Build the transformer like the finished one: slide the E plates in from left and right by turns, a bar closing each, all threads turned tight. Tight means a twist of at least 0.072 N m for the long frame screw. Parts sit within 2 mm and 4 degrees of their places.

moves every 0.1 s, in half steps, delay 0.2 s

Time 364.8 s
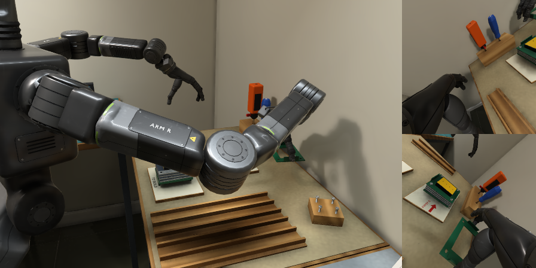C524 R561601459513599504480498598096t516479618i521613620m504590626r487614618l472610598e514569377 L485593539502600500407502464096t515521619i521387620m503401625r487386618l472389597e383541542

R406470533501524503500
R408486534499524502500
R402498535499526502500
R397502539500526500500
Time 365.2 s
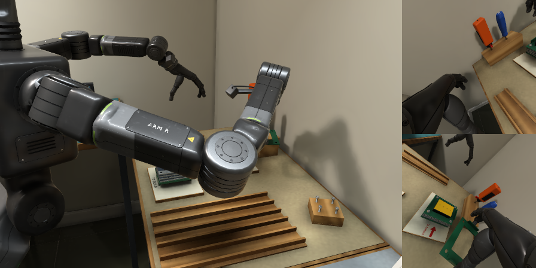C524 R544593465513599503496498600096t516479618i521613620m504590626r487614618l472610598e513567372 L486592544502600501407502464096t515521619i521387620m503401625r487386618l472389597e384542542

R395508540502526501500
R396514538502526501500
R404518537502526501500
R420518530500522500500
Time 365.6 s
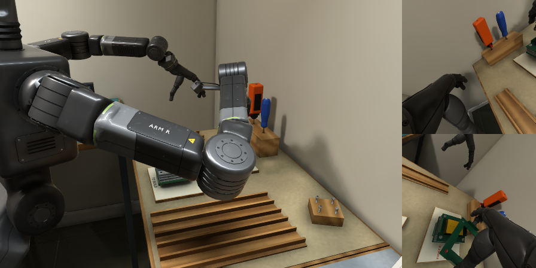C524 R525594473513599501513498599096t516479618i521613620m504590626r487614618l472610598e513570373 L486592544502600501407502464096t515521619i521387620m503401625r487386618l472389597e384542542

R451512519
hold
R496498500499502502500
hold
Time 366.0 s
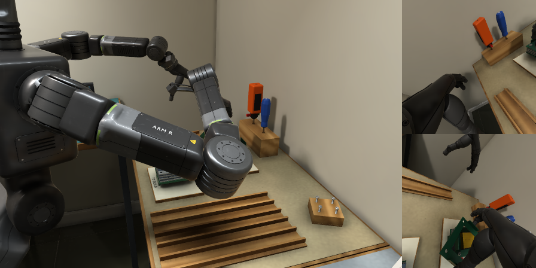C524 R512598478513599499525497597096t516479618i521613620m504590626r487614618l472610598e513574381 L486592544502600501407502464096t515521619i521387620m503401625r487386618l472389597e384542542

R498496499500500500500
hold
B500500499
B499495491
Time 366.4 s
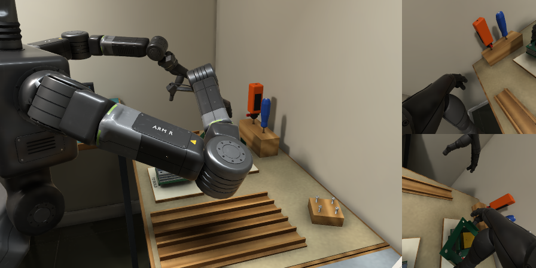C524 R512598478513599499525498597096t516479618i521613620m504590626r487614618l472610598e513574381 L486592544502600501407502464096t515521619i521387620m503401625r487386618l472389597e384542542

B496488475
B492479457
B489473443
L502494489 B488468435
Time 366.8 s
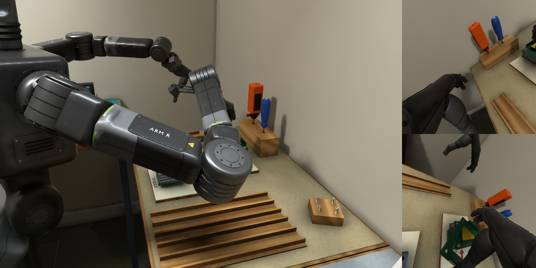C524 R515598470513599498530498595096t516479618i521613620m504590626r487614618l472610598e512574375 L493592537502600500405502468096t515521619i521387620m503401625r487386618l472389597e388542540

B488468434
B488469436
B489473444
B492480457
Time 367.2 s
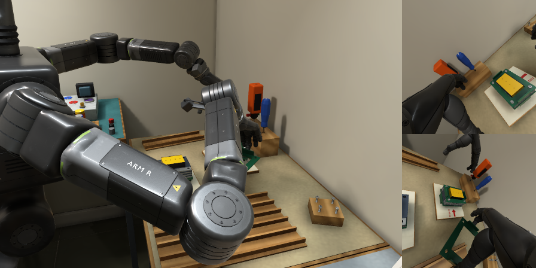C524 R528598431512599496547498588096t516479618i521613620m504590626r487614618l472610598e507574342 L519592501502600500401502486096t515521619i521387620m503401625r487386618l472389597e415542527

B496488474
hold
hold
hold
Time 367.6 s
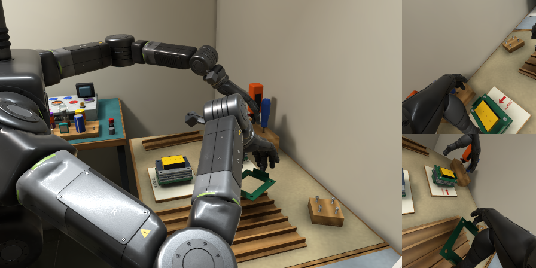C524 R532598408512599495557497582096t516479618i521613620m504590626r487614618l472610598e500574319 L530591479502600500400502498096t515521619i521387620m503401625r487386618l472389597e433542514

L497496498500500500500
hold
hold
hold
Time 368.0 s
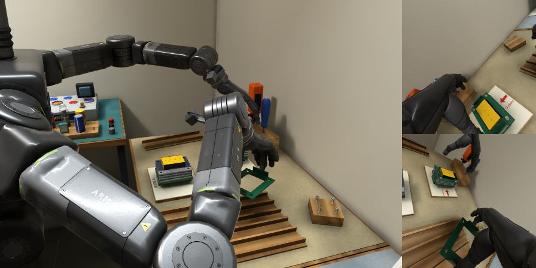C524 R532598410512599495556498583096t516479618i521613620m504590626r487614618l472610598e500574319 L530592481502600500400502497096t515521619i521387620m503401625r487386618l472389597e433542514

hold
hold
hold
hold
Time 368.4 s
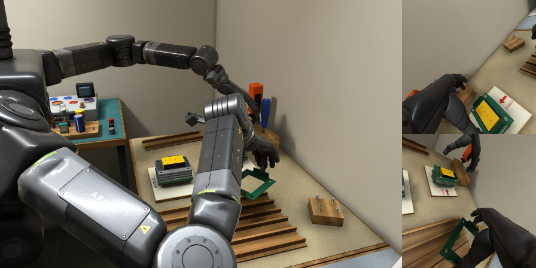C524 R532598410512599495556498583096t516479618i521613620m504590626r487614618l472610598e500574318 L530592480502600500400502497096t515521619i521387620m503401625r487386618l472389597e433542513

R479498515500506500500
R458500533500512500500
R434500556500520500500
R421500569498526499500
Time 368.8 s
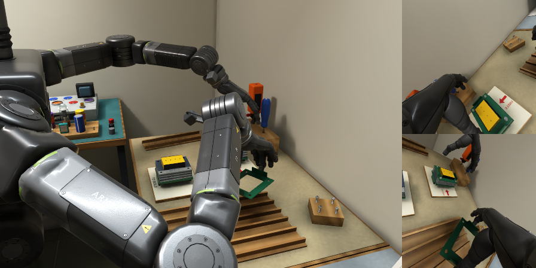C524 R530598411511599495558498581096t516479618i521613620m504590626r487614618l472610598e500575319 L530592480502600500400502497096t515521619i521387620m503401625r487386618l472389597e433542513

R410502576498528499500
R410502576500528500500
R411502574500528500500
R411504574500528500500e496514630
